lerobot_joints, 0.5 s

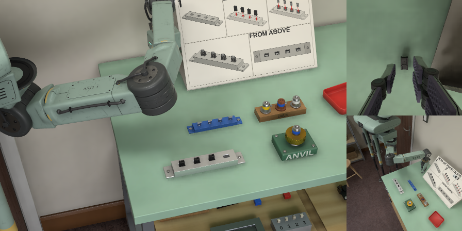R joints 45 106 -85 109 -73 90 -22, 681 92 54, 0 0 -100, 100 -7 0, 28. Torso joints 569. Base. Camera 86 -1140 1121, 33 66 -67, 88 -47 -3
{"j1.pos": 44.9, "j2.pos": 106.2, "j3.pos": -84.6, "j4.pos": 108.8, "j5.pos": -73.2, "j6.pos": 89.8, "j7.pos": -21.6, "grip.pos": 23, "t1.pos": 569.2, "forward.pos": 0.0, "left.pos": 0.0, "turn_left.pos": 0.0}

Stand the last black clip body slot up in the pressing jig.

{"j1.pos": 42.7, "j2.pos": 104.0, "j3.pos": -88.2, "j4.pos": 109.4, "j5.pos": -76.5, "j6.pos": 86.9, "j7.pos": -19.6, "grip.pos": 23, "t1.pos": 569.2, "forward.pos": 0.1, "left.pos": 0.0, "turn_left.pos": 0.0}
